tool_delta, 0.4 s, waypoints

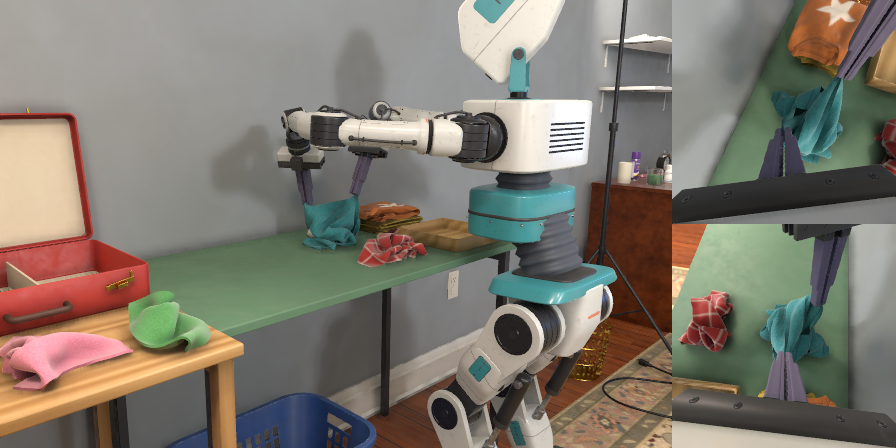R 60 269 1797, -30 91 -28, -68 0 73, 2. L -86 289 1743, 11 93 36, 95 0 -30, 4. Base. Camera 421, 0 20 98, 100 0 0

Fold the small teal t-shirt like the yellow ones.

R513497476500500500498 L493499466500500500497 B500500500
